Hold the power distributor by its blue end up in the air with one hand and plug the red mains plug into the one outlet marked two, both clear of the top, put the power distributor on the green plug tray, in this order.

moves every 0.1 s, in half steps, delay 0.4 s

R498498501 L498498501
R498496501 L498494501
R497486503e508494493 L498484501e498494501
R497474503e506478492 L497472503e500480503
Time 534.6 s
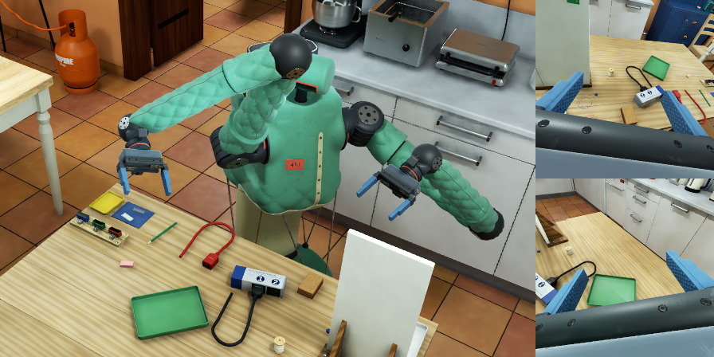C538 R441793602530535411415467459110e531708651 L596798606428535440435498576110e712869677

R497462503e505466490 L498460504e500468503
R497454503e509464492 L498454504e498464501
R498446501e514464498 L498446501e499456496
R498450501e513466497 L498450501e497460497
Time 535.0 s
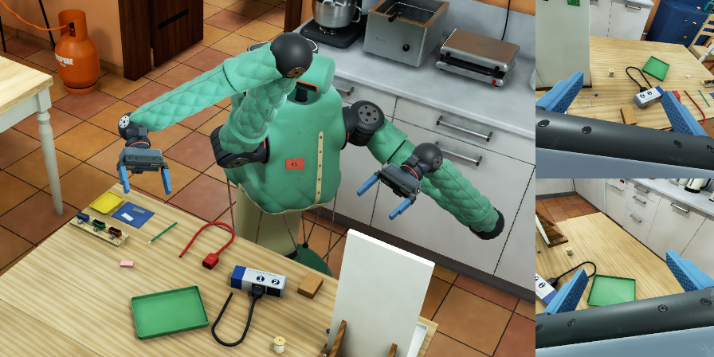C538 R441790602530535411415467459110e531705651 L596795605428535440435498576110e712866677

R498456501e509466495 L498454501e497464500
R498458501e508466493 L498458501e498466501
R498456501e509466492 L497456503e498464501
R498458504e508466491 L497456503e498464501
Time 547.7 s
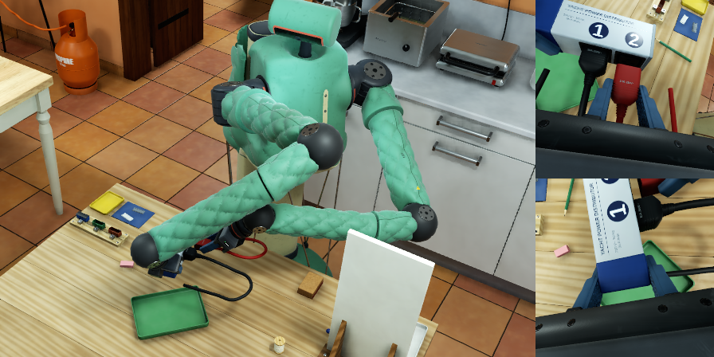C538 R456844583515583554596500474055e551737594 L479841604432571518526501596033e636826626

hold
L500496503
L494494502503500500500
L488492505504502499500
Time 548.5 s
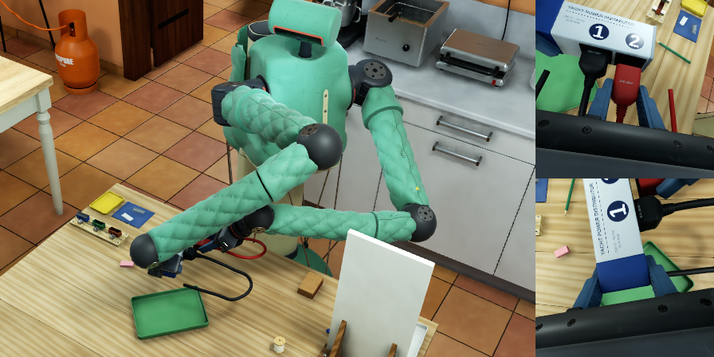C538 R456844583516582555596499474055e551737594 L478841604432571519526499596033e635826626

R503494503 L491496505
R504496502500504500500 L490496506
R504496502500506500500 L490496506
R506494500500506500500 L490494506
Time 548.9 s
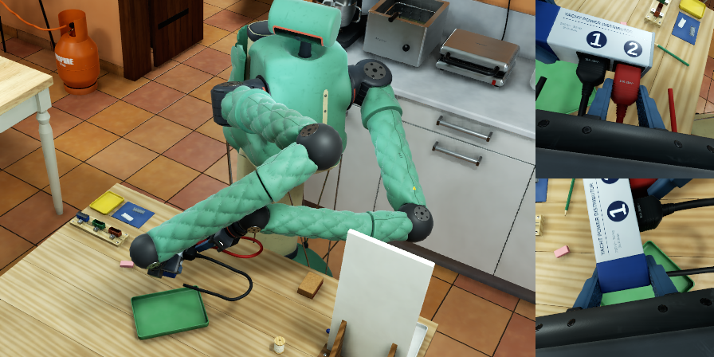C538 R456844583516582555597499474055e551737594 L475841605432571520527499596033e632825625

R507494499500508500500 L490494506
R508496501500510497500 L488496508
L490496506
hold
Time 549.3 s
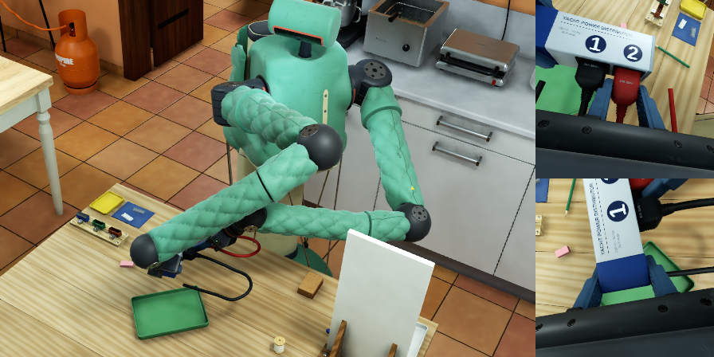C538 R456844583515582555597500474055e551738594 L474841605433571520527499596033e630825625

R507494502500510500500 L494494505
hold
hold
L494496505
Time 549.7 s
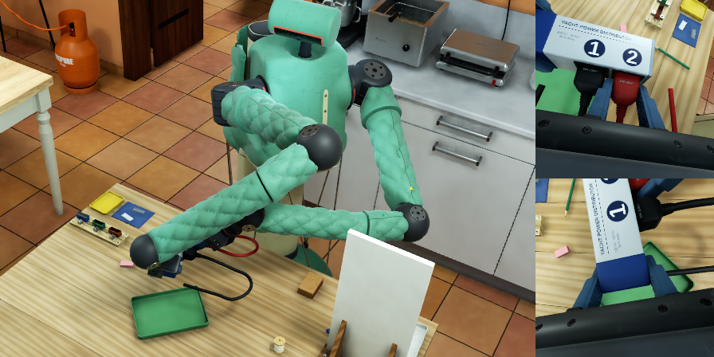C538 R456844583516582555597499474055e551738594 L472841605433572520527498596033e629824625

hold
R506496500499506498500 L495496504
R504496502499504498500 L500496503
R504496502500502500500
R503494503e492506494 L503494503500500503510
L503494503500500503504
L501494504500500500500
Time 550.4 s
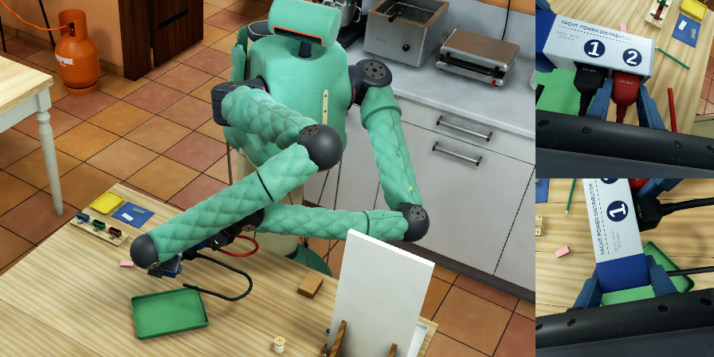C538 R456844583515582555597500474055e551738594 L472841605433571520527499596033e629824625

R501496504502500499500 L500496500
L501496502
L511488501
L523474496
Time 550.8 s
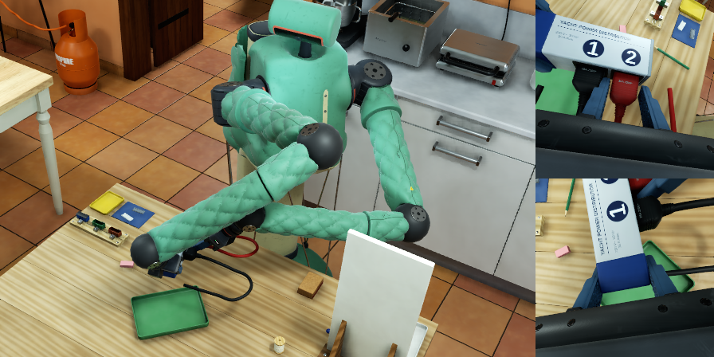C538 R456844583515582555596500473055e551737594 L473841606432571520527499596043e630825625

L537460491
R500494503503502497500 L546450492500498500540
R495494504503512497500 L535454491500486500540
R490494506502524499500 L512470489500474500540
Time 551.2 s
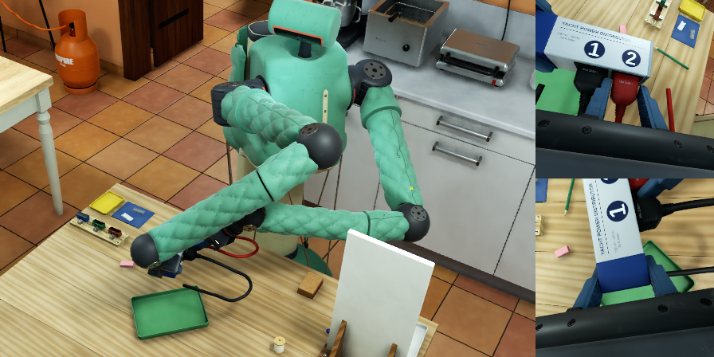C538 R456844583515582555596500473055e551737594 L474839605432571520527499596037e631824625

R487494509502534499500 L495484494500468500540
R485494510503536497500 L489492499500464500540
R485494510503534497500e457504479 L490496504497464500540
R488494511502532499500e460502482 L495496504497464500540
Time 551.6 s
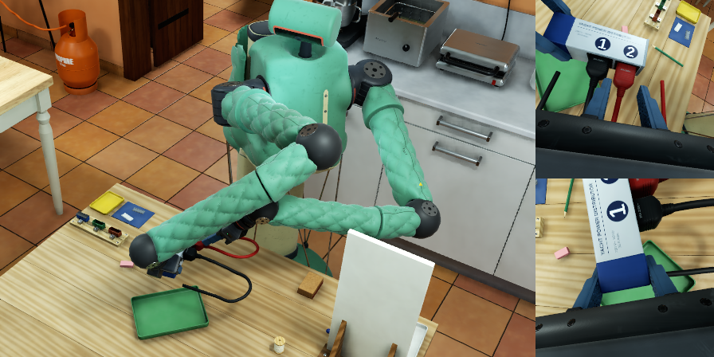C538 R456844583517582554595500470055e549737593 L481831603432571517523499597037e637820625

R489492512502534499500e464504483 L500496506500464500540
R491492514502536499500e464506483 L502496509500464500533
R489494515502536499500e463502485 L504496507500466500500
R489494515502534499500 L508498506499466498500
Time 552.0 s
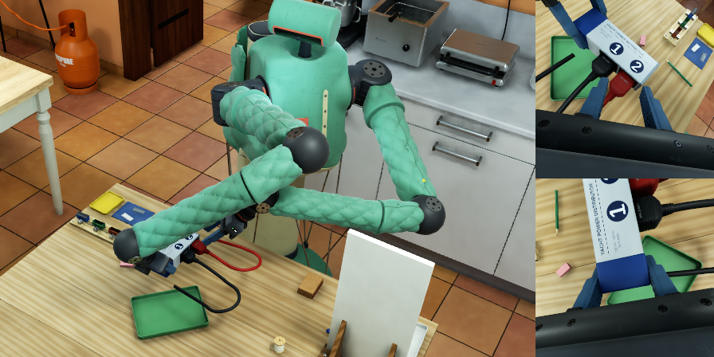C538 R452844584531582548584500446055e541737590 L479830602430571498497499600056e639815624

R492494512503530497500 L508502506499468498500
R495494512500526497500 L508504503500472500500
R497494508500516497500 L495516497500482500500
R500492506500506497500 L481526490
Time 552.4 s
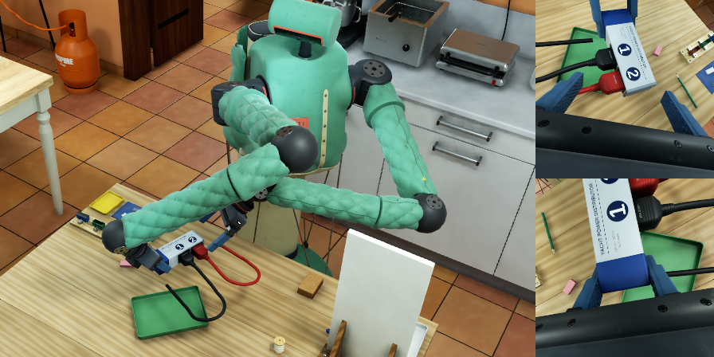C538 R450844587542582538566501425055e534736588 L480829602433571480470499595110e639814624

L477526489499498498500
R500494503 L484518490
L492508499
hold
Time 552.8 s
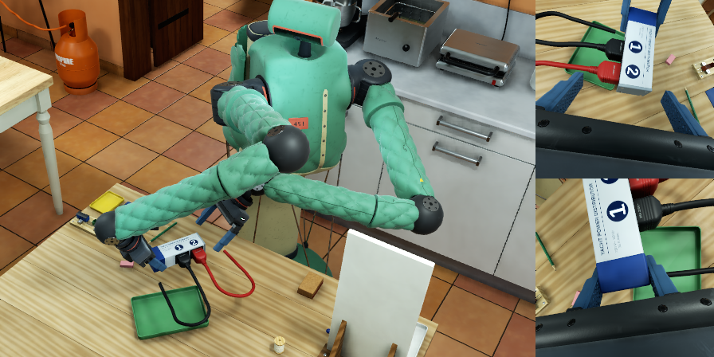C538 R448844589549582530550501414055e530735587 L480832602438571467452499587110e637816624

L501496504
hold
hold
L496504498501500502500
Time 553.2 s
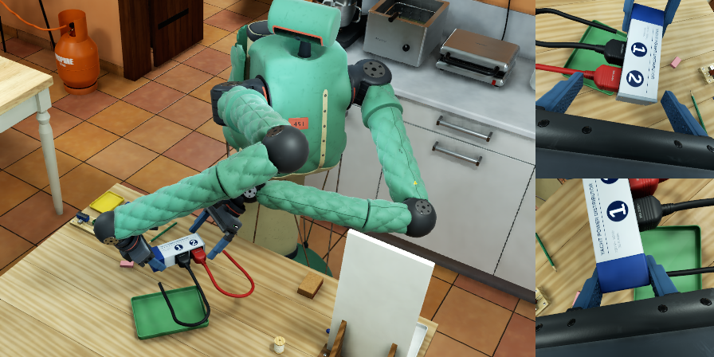C538 R448844589549582529550501413055e530735587 L476836600439572466451500587110e633818623

L492510497
L490510498500500503500
L493506498
L496504498
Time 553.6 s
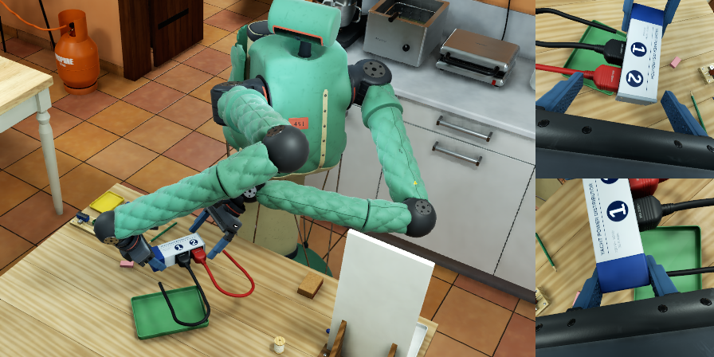C538 R448844589549582529550501413055e530735587 L476837600439572466451499587110e632819623

L497502500500498500460
L498500504500498500460
R503494503499500496500 L498498507500500500460
L498498507500500500460
